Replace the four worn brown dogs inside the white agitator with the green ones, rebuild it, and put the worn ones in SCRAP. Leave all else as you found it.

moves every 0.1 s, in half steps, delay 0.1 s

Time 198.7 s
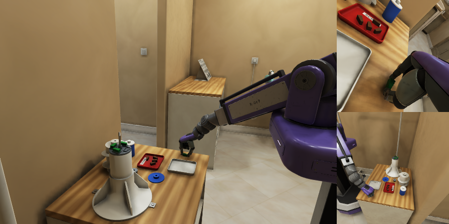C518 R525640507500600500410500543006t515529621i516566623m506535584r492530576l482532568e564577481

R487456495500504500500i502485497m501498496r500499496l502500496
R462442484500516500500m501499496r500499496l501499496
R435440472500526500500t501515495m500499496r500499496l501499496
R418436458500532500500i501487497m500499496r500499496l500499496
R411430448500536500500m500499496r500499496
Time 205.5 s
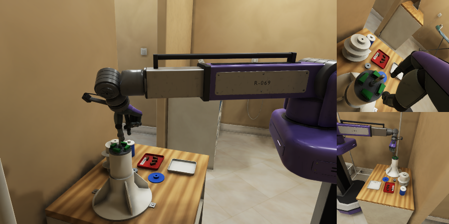C518 R463573420500600500529500596016t515522622i515573623m507535583r491531577l482532567e484523395

R501478502m500501503
Rm500501503l500500502
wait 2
Rt500499500i500501500
Rt500493502i501509500m499506511r499501506l500501502
Rt500481502i501520499m497525528r498508523l499504513
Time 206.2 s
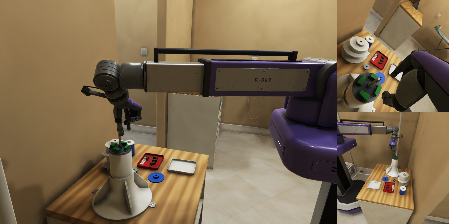C518 R463569420500600500529500596017t515522622i515573623m507536587r491531578l482532570e484519395

Rt500473501i504525497m496545533r496536541l494523531
Rt500476498i505521496m499555523r497561535l490552530
Rm500541510r498562517l491558515
Rm501526501r500538501l493544499
Rr500518496l500520495
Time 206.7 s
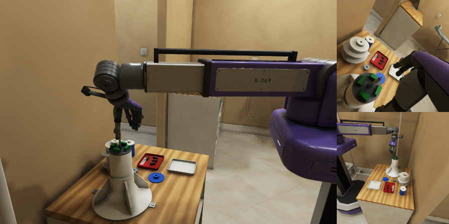C518 R463569420500600500529500596090t515493622i520602619m504593624r487588623l472579605e484519395

Rt500499500l501507497
R502494504501494502500t500505500i500497501m500496499r500500499l502499501
R499490507501486502500t500508500i500494502m500492500r500494500l501495502
R495484513500474500500t500511500i500491503m500489500r500491500l500492503
R490478522500458500500t500511500i500490502m500489500r500490500l500492503
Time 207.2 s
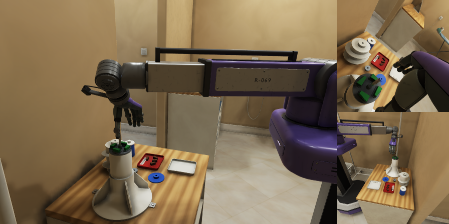C518 R463568421499600500523500597086t515497622i521599620m504598623r488600620l472595602e486518395

R490478526500446500500t500511500i500490502m500489500r500490500l500496502
R490484531500442500500t500511500i500491501m500489500r500489500l500497501
R492494536500442500500t500509500i500491501m500489500r500489500l500495502
R496502539501442502500t500507500i500490500m500489500r500489500l500493502
R500518539501444502500t500505500i500489500m500493500r500489500l500494502
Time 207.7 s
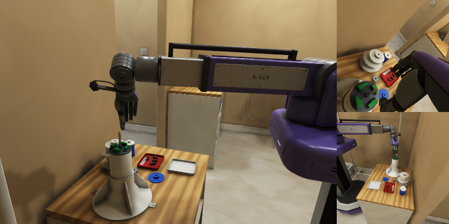C518 R460565428500600500473500596054t515513622i521584623m504580623r488583620l472586605e497516405

R504540540501448502500t500505500i500490500m500495500r500495500l501493502
R511564545498446501500t500505500i500495500m500496500r500495500l501492502
R518584551498444501500t500506500i500497500l500496501
R529600555501442502500t500499500i500498500r500497500l500496501
R539608553501442502500t500496500i500499500l500498500
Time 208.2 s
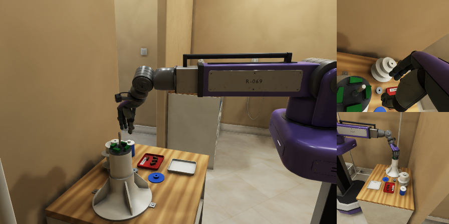C518 R461578438501600500434501575038t515520622i521573623m504573623r488574620l473576607e507526417

R549610551498444501500t500499500
R556608547498444501500t500505500
R562602540501442502500t500507499i500497500m500498500
R563592533501442502500t500502500i501500500m499500500
R563584529500442500500t500502500i500499500m500500499
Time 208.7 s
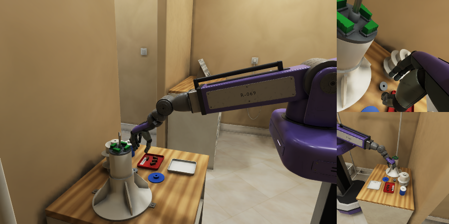C518 R473606450500600500405500531034t515522622i521572623m504572623r488573620l473574608e523549437

R561576523500442500500t500500501i500501500m500501500
R550572515500448500500i500501500
R539570509500458500500
R525564506500472500500
R512550503t500500499
